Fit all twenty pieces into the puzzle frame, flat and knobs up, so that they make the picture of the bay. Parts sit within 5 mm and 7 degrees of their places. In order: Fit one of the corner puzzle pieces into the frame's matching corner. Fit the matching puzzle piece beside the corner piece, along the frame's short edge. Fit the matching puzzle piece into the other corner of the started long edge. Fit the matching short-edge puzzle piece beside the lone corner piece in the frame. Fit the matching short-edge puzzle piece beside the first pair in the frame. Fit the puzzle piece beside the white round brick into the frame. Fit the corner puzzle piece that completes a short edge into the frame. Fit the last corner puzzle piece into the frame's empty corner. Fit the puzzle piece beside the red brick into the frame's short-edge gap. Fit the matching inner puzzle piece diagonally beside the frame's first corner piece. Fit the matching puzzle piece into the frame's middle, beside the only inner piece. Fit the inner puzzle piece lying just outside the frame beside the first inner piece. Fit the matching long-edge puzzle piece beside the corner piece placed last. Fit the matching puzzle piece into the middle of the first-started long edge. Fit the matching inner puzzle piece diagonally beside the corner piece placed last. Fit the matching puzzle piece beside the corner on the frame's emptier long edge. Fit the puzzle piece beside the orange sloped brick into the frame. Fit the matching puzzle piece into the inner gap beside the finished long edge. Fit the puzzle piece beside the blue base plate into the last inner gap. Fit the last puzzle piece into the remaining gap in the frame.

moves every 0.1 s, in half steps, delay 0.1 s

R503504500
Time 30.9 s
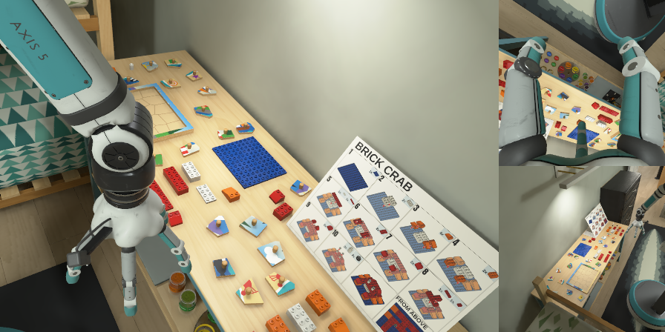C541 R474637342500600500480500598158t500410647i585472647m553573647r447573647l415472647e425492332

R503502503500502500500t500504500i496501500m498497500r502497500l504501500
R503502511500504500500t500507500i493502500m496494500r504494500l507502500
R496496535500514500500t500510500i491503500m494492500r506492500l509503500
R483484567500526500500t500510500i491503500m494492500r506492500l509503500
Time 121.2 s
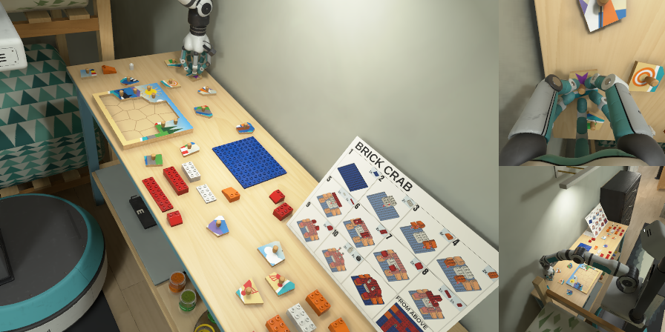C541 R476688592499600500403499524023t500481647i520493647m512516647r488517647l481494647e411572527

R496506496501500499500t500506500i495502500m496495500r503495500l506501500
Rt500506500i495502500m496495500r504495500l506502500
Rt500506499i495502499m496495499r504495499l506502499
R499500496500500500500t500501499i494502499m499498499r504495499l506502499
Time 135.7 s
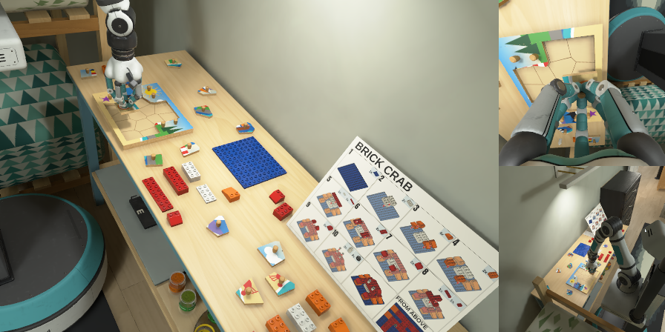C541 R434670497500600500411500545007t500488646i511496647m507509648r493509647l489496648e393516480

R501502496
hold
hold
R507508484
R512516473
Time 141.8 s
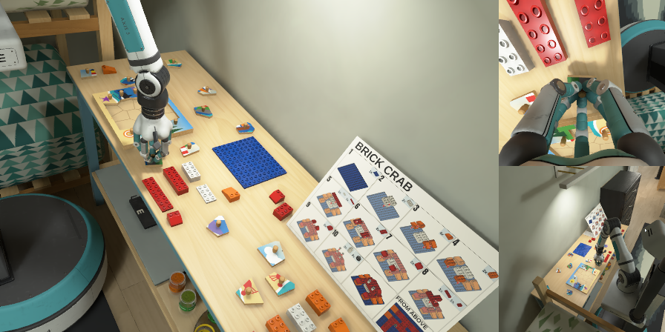C541 R460690463500600500421500561009t500487647i513495647m508510647r493509648l489496647e417537461

R500486497l517506490
R500468497t500511494r509487490
R497446500500498500500
R493434510501496501500m490486490
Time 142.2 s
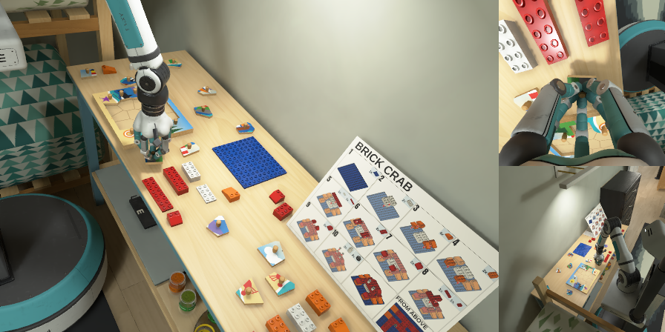C541 R460685463500600500421500561007t500488646i513496647m507510647r494509647l490496647e412532462

R485440533501490501500
R477454556500486500500
R466472578500480500500
R460488593501476501500
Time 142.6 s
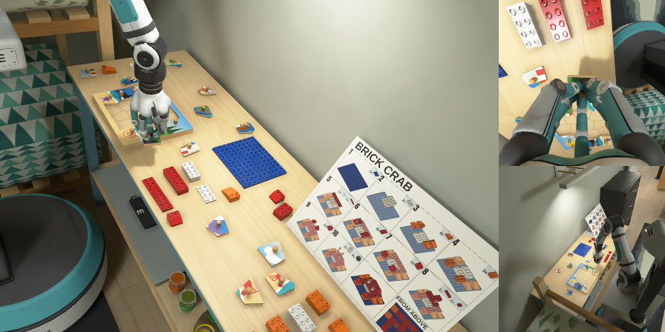C541 R457673470500600500417500556007t500488646i513496647m507510647r494509647l490496647e405524466

R458496598501476501500
R459496597501476501500
R465496583501478501500
R470498566501484501500
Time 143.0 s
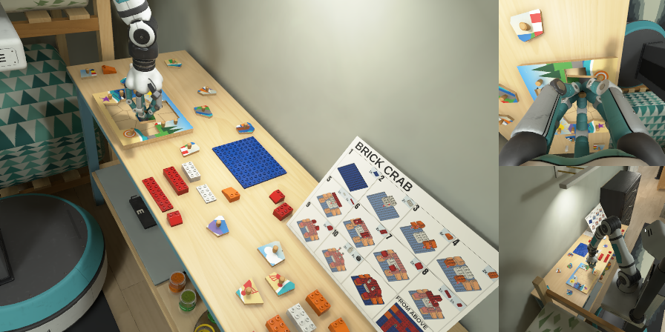C541 R449671491500600499409500541007t500488646i513496647m507510647r494509647l490496647e400520478

R482500541503490500500
R492500520503494500500
hold
hold
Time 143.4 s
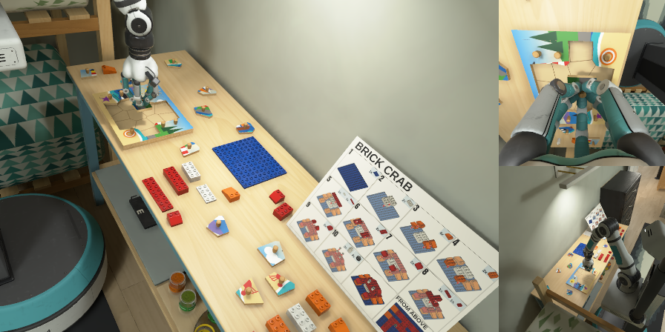C541 R444670502500600500405500532007t500488646i513496647m507510647r494509647l490496647e397519483

hold
R507508487
R515516476
R525528466
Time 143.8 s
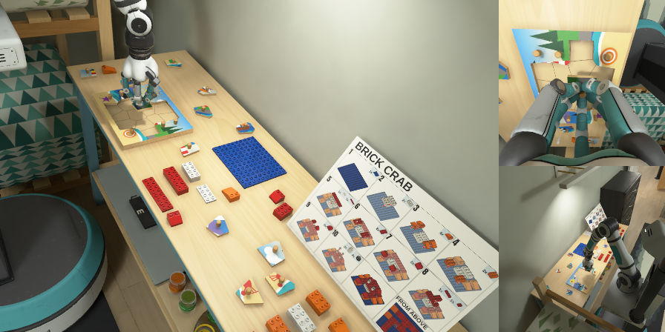C541 R445670501500600500405500532007t500488646i513496647m507510647r494509647l490496647e397519482

R530538460501498501500
R526546464
R519546471
R508540483
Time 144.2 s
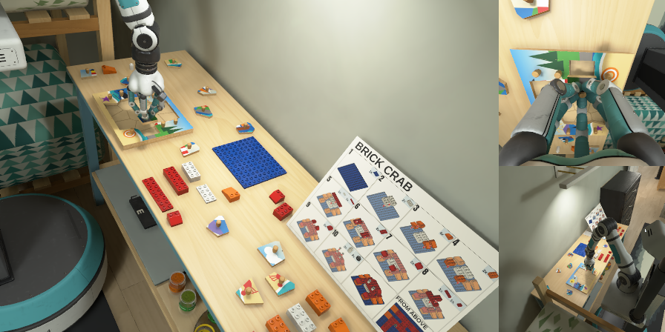C541 R450678494499600501405499531007t500488646i513496647m507510647r494509647l490496647e405525480

R503534491
R500526497
R500520497
R501514496
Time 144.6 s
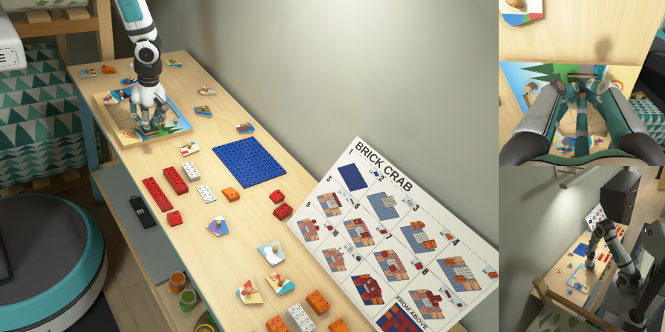C541 R451685493499600500405499531007t500488646i513496647m507510647r494509647l490496647e411530480

R503510494
R501506493i484505490m491486490r509486490
hold
R500504494
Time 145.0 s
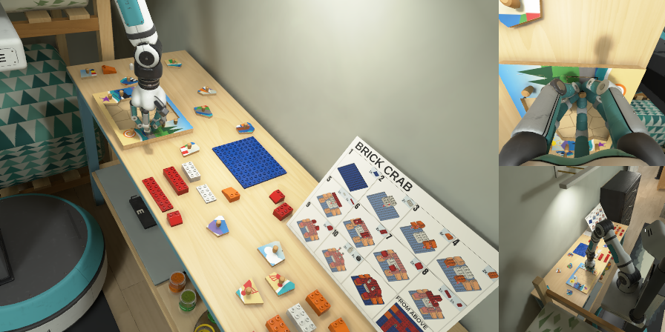C541 R452687492500600500405500531007t500488646i513496647m507510647r494509647l490496647e412532480

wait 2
R500502497t500508496i488504493m493489493r506489493l512505493
Rt500503499i496501498m498496498r502496498l504502498
Rt500499500i501500500m500501500r500501500l499500500
hold
Rt500499499m500500499r500500499
Ri501500499m500500499r499500499l500500499
Rt500497499i503499499m502502499r498502499l497499499
Rt500493500i507498499m505506499r495507499l492497499
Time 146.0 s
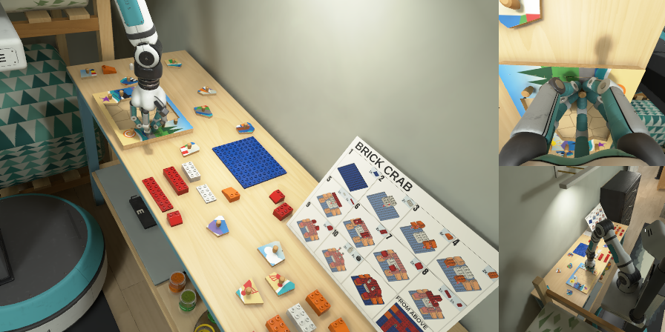C541 R452687492500600500405500531012t500485646i514495647m508511647r493510647l488496648e412532479

R501496496t500491500i509497500m506508500r494509500l488496499
R501490496t500489501i510497501m506509501r493510501l488496500
R500474494t500489501i510497501m506509501r493509501l489497501
R503456491m505507500r495507500
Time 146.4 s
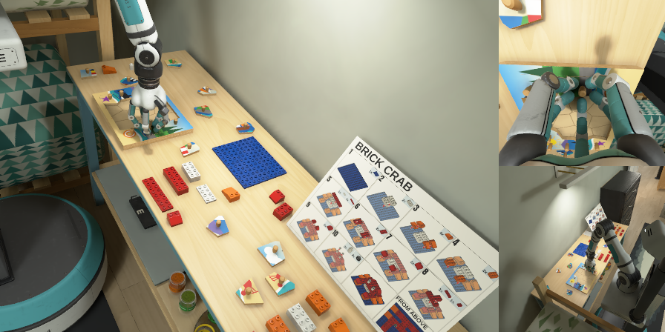C541 R452686492500600500405500531031t500476646i523493646m514518646r487518646l478493646e411531479

R514446480500504500500t500497500
R529450461500508500500l498499500
R553466434501512501500
R572484414501518501500
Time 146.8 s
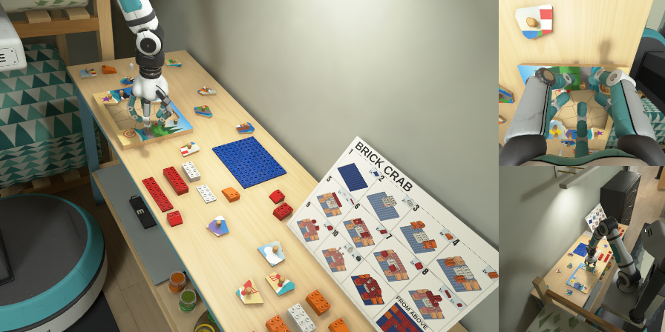C541 R455675488500600500406500534046t500469647i529491647m518525646r482525646l471491647e405525476

R585498398500522500500
R590504393500522500500
R592504391500522500500
R590502393499522501500
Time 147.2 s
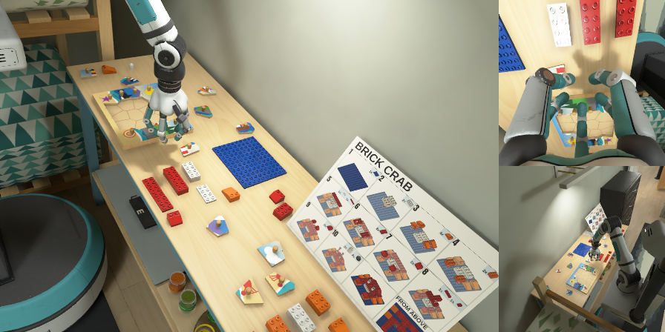C541 R472673468500600501412499548046t500469647i530490647m519525646r482525646l470490647e411530465

R589502391497524500500
R590504390499524499500
R592506391499522499500
R590508395499522499500
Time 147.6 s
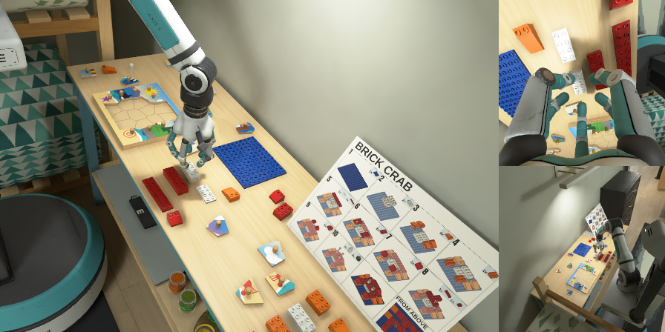C541 R493673441499600501423499564046t500469647i530490647m519525646r482525646l470490647e421547451

R578508408499520499500
R564508425499516499500
R543506453500510497500
R522504474
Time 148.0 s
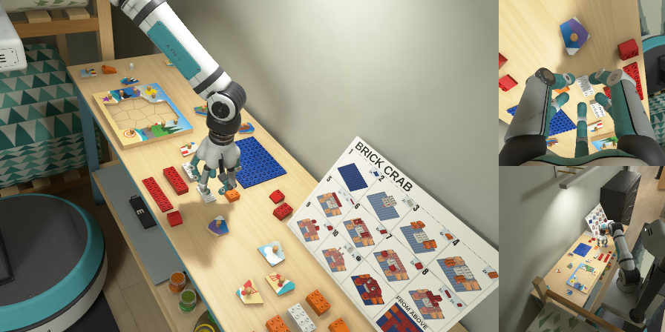C541 R507674425499600501432499573046t500469647i530490647m519525646r482525646l470490647e426560444

R510502490
hold
R503504497
hold
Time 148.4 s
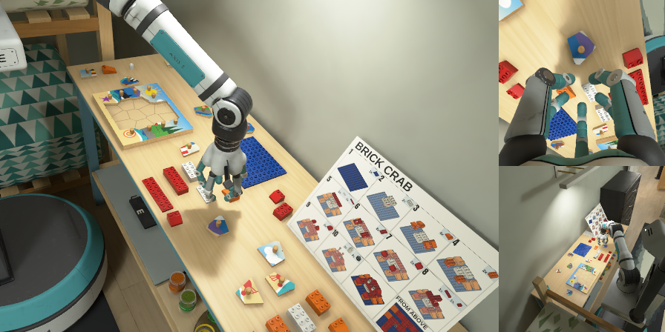C541 R510675422500600501433500574046t500469647i530490647m519525646r482525646l470490647e426563443

hold
hold
hold
R504502499
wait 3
R503508480t500504500i496501500m498498500r502497500l504502500
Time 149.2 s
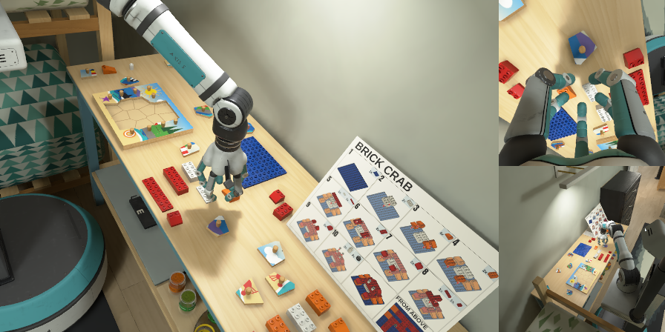C541 R510675422500600500433500574046t500469647i530490647m519525646r482525646l470490647e426563443

R506516462500498500500t500505500i494502500m497496500r503496500l505502500
R509528445t500505500l505502500
R510536438500496500500t500505500i494502500m497496500r503496500l506502500
R509544448500496500500t500505500i494502500m497496500r503496500l506502500
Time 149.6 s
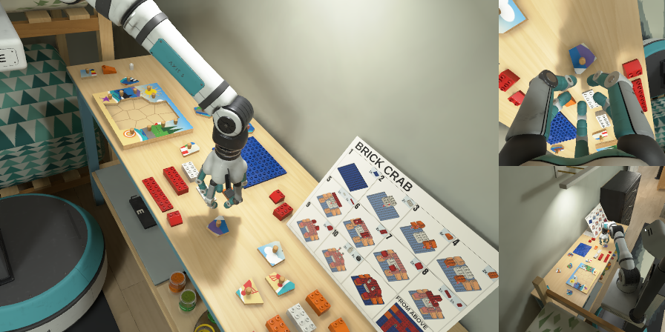C541 R511678414500600500432500573037t500474647i525492647m516522646r484522646l475492647e427572438

R508546463t500505500i494502499m497496500r503496500l506502499
R507542482t500505500i494502499m497496500r503496500l506502499
R506536491t500505500i494502500m497496500r503496500l505502500
R504528496t500505500m497496500r503496500l505501500
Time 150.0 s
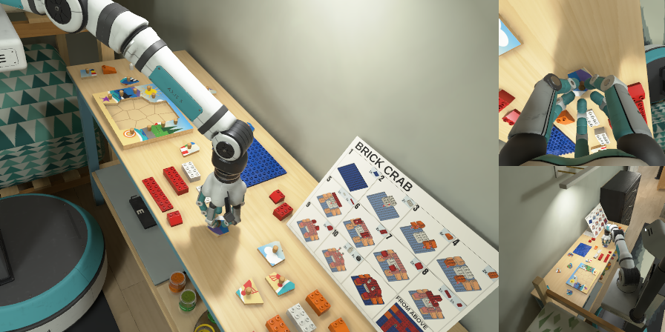C541 R512687408500600501431500572025t500481647i518494647m513517647r488517647l482494646e428581436

R504520496t500505500i495502500m497496500r503496500l505501500
R504512496t500505500i494502500m497496500r503496500l505502500
Rt500505500i494502500m497496500r503495500l505502500
Rt500506500i498500500m497495500r503495500
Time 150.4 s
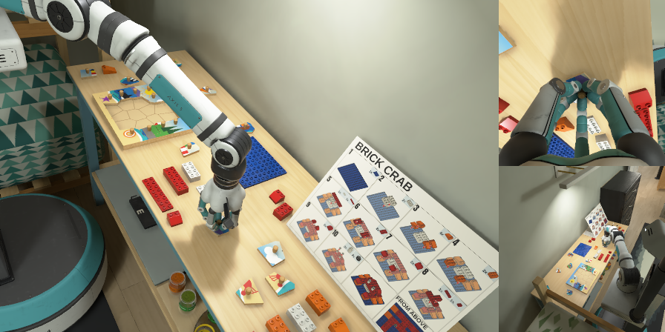C541 R512690408500600500431500572015t500486647i513496647m510514647r491513647l487496647e428583436

Rt500501500i499500499m497495500r502497500l501500499
Rt500502498i497500498m499498499l503501498
R503506497t500507496i489503495m496494495r505493495l509503495
Rt500511494i484505492m492490492r508489492l515505492
Rt500514493i481506489m490487490r510486489l518505489
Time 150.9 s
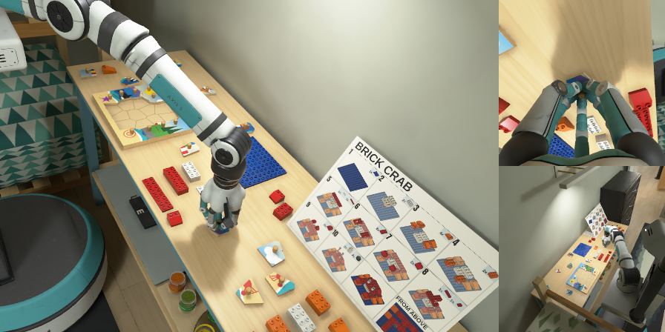C541 R512690408500600500431500572009t500488647i511497648m508510647r492511648l488497647e428583436

R503502497
R503488497t500512493
R503468497
R500446503500504500500l517504490
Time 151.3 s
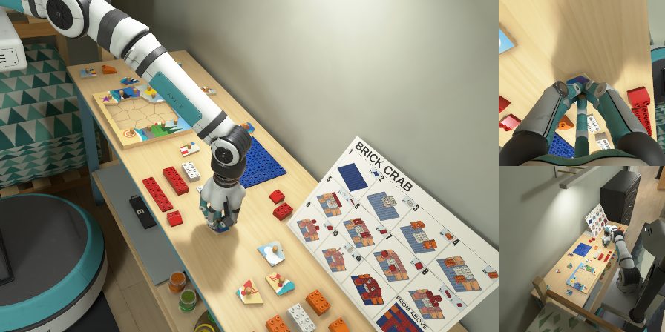C541 R512688408500600500431500572008t500490647i511498648m507510647r492511647l489497647e428582436

R492434511500512500500
R475440537501532501500
R459456563501554501500
R443476584500572503500
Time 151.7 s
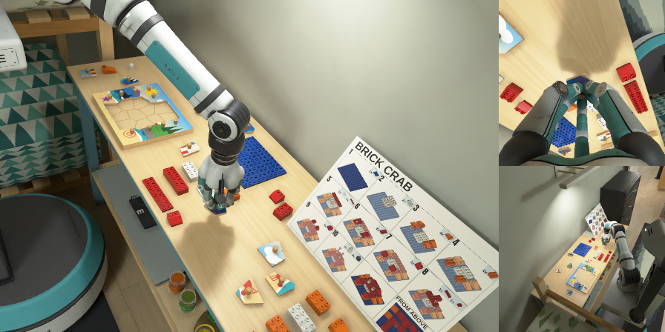C541 R508675414500600500444500583008t500490647i511498648m507510647r492511647l489497647e426566438

R434492597500584503500
R428500603501588501500
R428502600501586501500
R428502600501586501500
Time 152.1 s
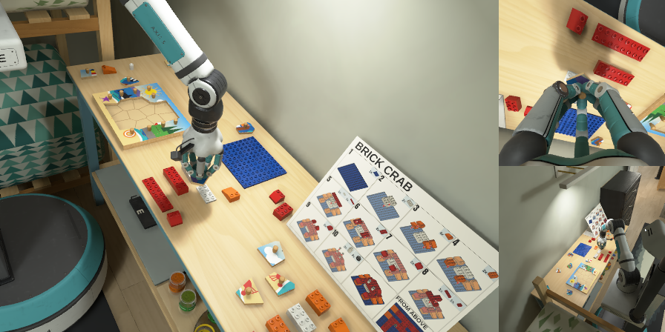C541 R494672435501600500503500600008t500490647i511498648m507510647r492511647l489497647e420546448

R428502600501586501500
R429500599501586501500
R431500597501586501500
R432500596501584501500
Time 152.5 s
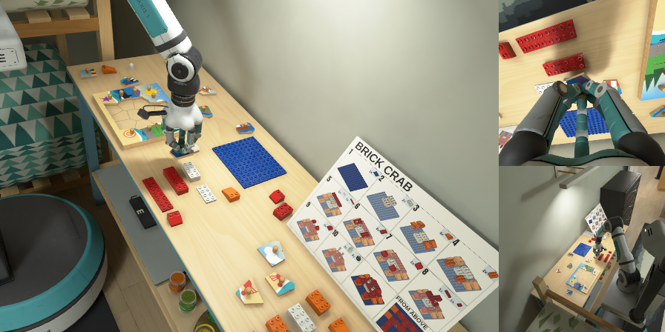C541 R478671458500600499562500578008t500490647i511498648m507510647r492511647l489497647e414534459

R435500593501582501500
R436500592501580501500
R435500590503578500500
R435500590503578500500
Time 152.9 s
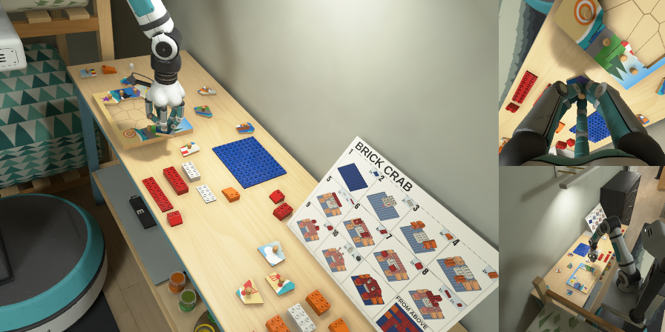C541 R464671479500600499596500529008t500490647i511498648m507510647r492511647l489497647e408526470

R435500590501580501500
R438500590501578501500
R441500587503576500500
R442500583503574500500
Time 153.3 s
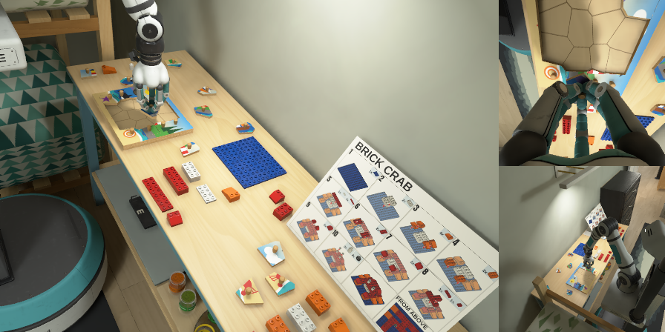C541 R451671499500600499596499472008t500490647i511498648m507510647r492511647l489497647e401521480

R445498577503570503500
R453500566503560503500
R470500540503540500500
R486502517503520500500
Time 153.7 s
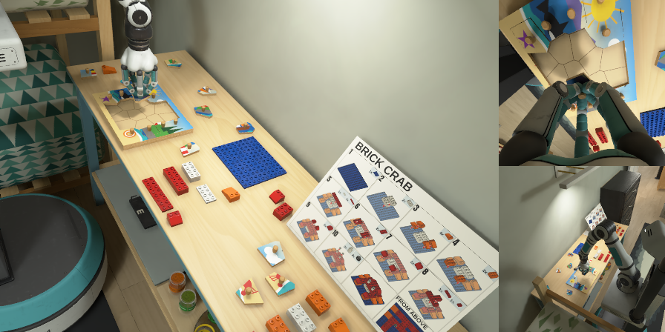C541 R440670516500600500572500431008t500490647i511498648m507510647r492511647l489497647e395519489

R496502501501506501500
R500502497
hold
hold
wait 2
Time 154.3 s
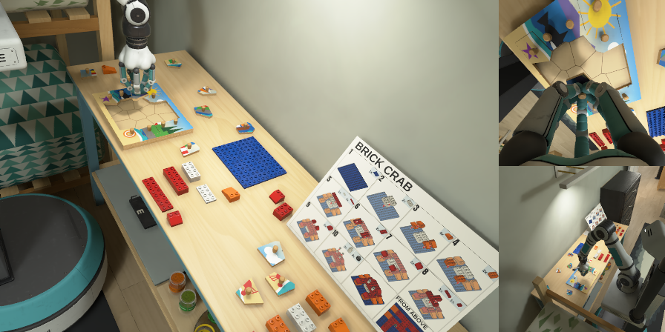C541 R438670517500600500569500427008t500490647i510497648m507510647r492511647l489497647e394519490

Ri482504489m491486490r510485489
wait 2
R497506509
R495514523
R492528537
R492540545
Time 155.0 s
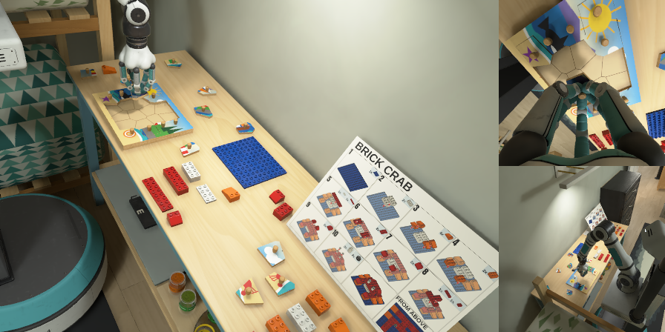C541 R438671520500600500569500427008t500490647i510497648m507510647r492511647l489497647e394520492

R494546541
R495546528
R497540511
R499532501
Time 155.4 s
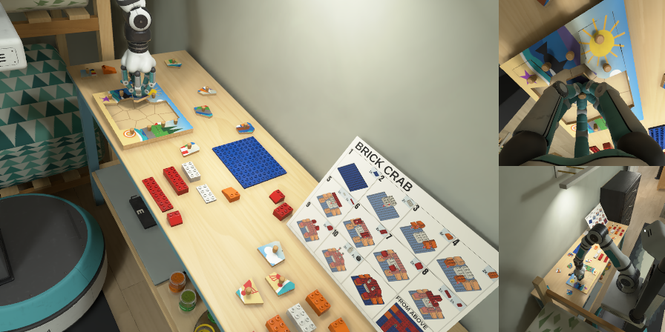C541 R437680529499600500569500427008t500490647i510497648m507510647r492511647l489497647e399526500

R500524497
R500520497
R501514499
R500508500
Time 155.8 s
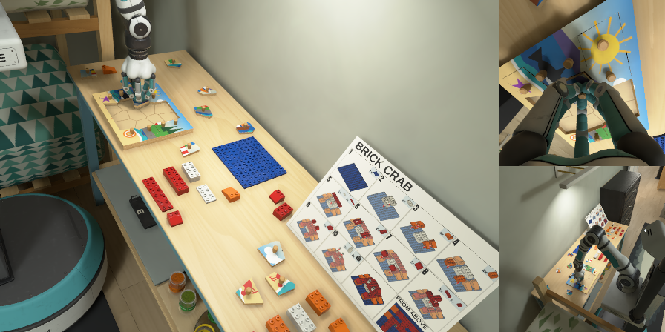C541 R436686529500600500569500427008t500490647i510497648m507510647r492511647l489497647e402530502

R500504500l516503491
R500504500
hold
hold
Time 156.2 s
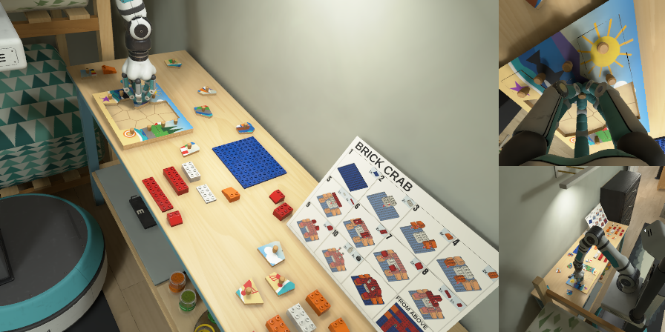C541 R436687530500600500569500427008t500490647i510497647m507510647r492511647l488497647e402531503

Rt500509495i486503492m493490493r508488492l513503493
R500502497t500503499i495501498m498496498r503496498l504501498
Rt500499500i501500500m501500500r500501500l499500500
hold
R500502497t500499499m500500499r500500499
Ri501500499m500500499r500500499l500499499
Rt500497500i503499500m502502500r498502500l497499500
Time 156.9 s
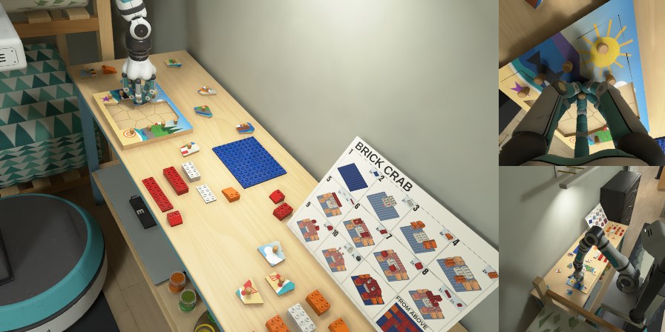C541 R437687530500600500569500427012t500487647i512497648m508512647r491513647l486497648e402531503

Rt500493500i508497499m504506500r496505499l494497499
R500496497t500491500i510496499m506508500r494508499l492497499
R500490497t500490500i510496500m506509500r494508500l491496500
R499472496t500490500i510496500m507509500r494508500l490496500
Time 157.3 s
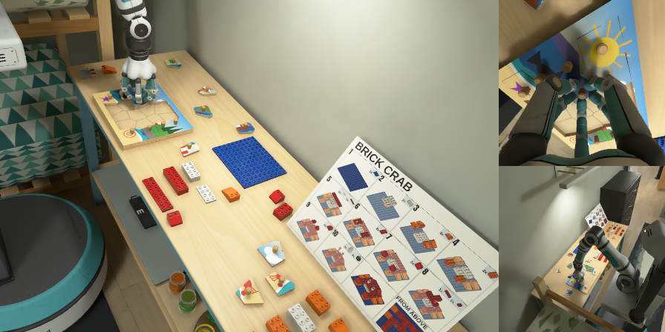C541 R437686530500600500569500427027t500480647i519494646m513518647r487518646l481494646e402530503

R499456499t500491500i509497500m506508500r495507500l491497500
R502446513503498500500m503504500r497504500
R507448527501494501500r499502500
R540464539500490500500
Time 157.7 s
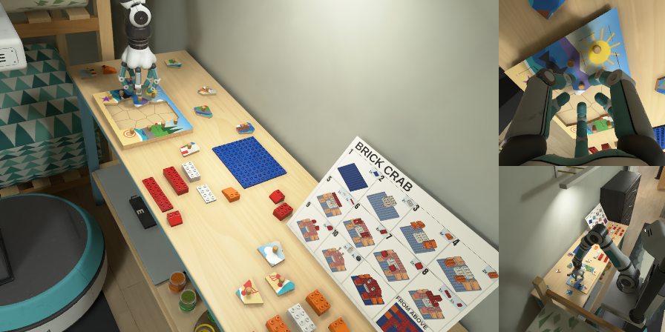C541 R437676533500600501569501428046t500470647i529491646m518526647r482525646l471491646e397525500

R577484547500488500500
R601496545500486500500
R611500541500484500500
R615502536500482500500
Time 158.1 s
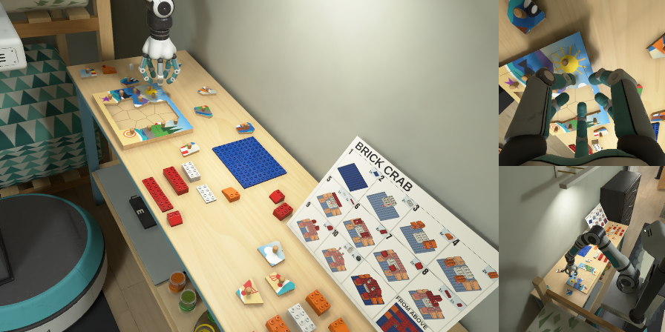C541 R454672543500600500576500435046t500469647i530491646m518526647r482525646l470490646e400528502

R615502534500482500500
R616504532501484499500
R614506529501484499500
R597508524501486499500
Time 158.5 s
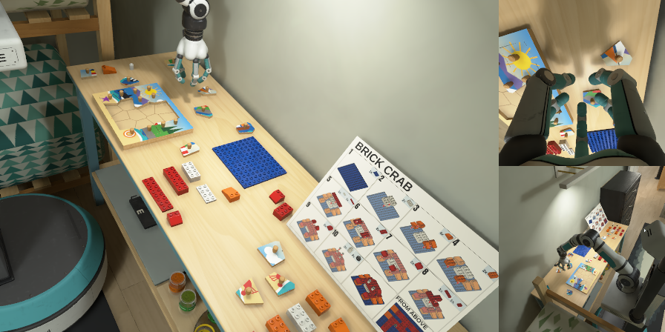C541 R479673550500600500584500445046t500469647i530491646m518526647r482525646l470490646e411541506

R577508519501488499500
R548504511
R525504502501498499500
hold
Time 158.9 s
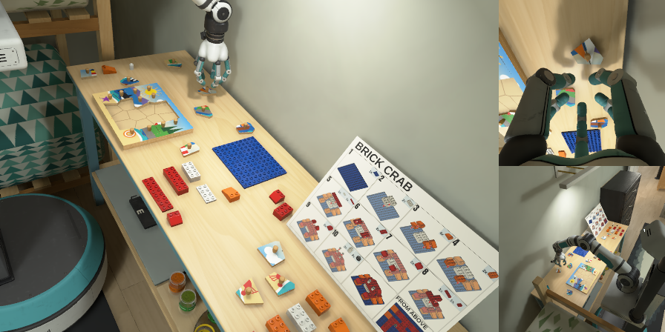C541 R494674554500600500587500451046t500469647i530491646m518526647r482525646l470490646e418555507

hold
hold
R500500497
hold
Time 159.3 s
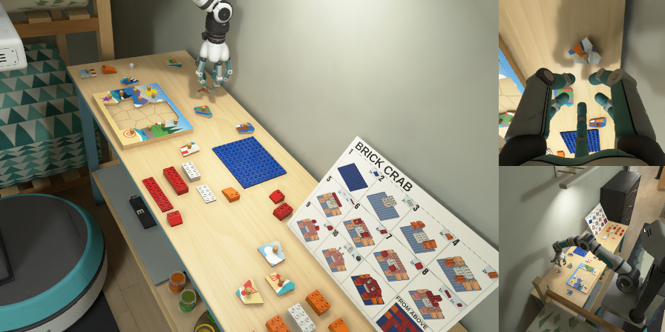C541 R494674554500600500587500451046t500469647i530491646m518526647r482525646l470490646e419556507

R499502499t500502500i499500500m499499500r501499500l501500500
R493506510t500506500i496501500m497496500r503496500l504501500
R489512523
R486524537500502500500t500506500i496501500m497496500r503496500l504501500
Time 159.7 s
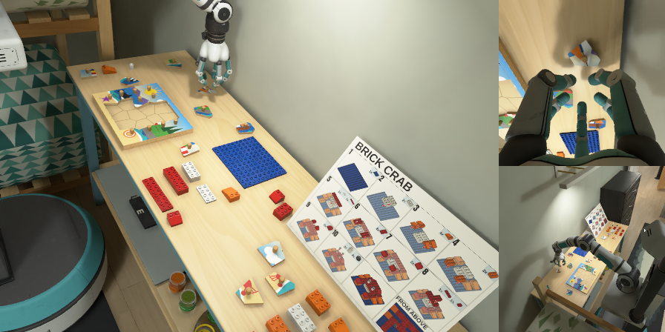C541 R494675556500600500587500451040t500473647i528491646m517524647r483523647l472491646e419557508

R485534541500504500500t500506500i496501500m497496500r503496500l504502500
R485540533t500506500i496501500m497496500r503496500l504502500
R489542520501502501500t500506500i496501500m497496500r503496500l505502500
R494540509t500506500i495502500m497496500r503496500l505501500
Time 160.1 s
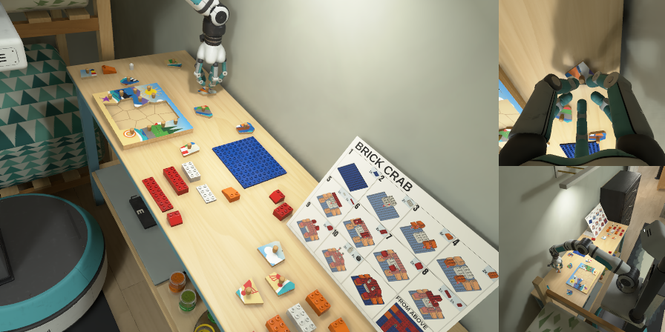C541 R491682565500600500586500450028t500480647i523492647m514519647r487519647l477493647e418563513

R497536500t500506500i495502500m497496500r503496500l505501500
R497526497t500506500i495502500m497495500r503496500l505501500
R499516496t500506500i495501500m497495500r503495500l505502500
R499508496t500506500i495501500m497495500r503495500l505502500
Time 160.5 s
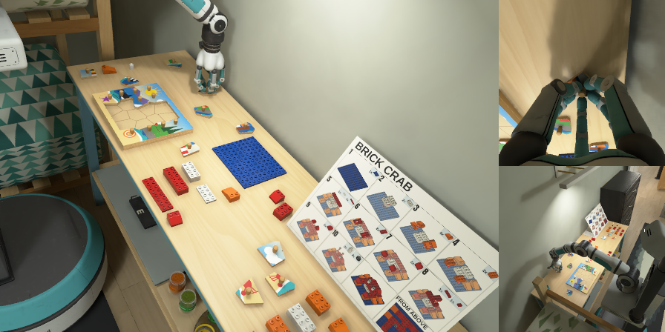C541 R491689566499600500586501449015t500488647i518494647m510514647r490514647l482494647e419569515

Rt500506500i495502500m496495500r503495500l505502500
Rt500501499i495502500m499499499r501499499l505502500
Ri494502499l506502499
Ri494502499l507502499
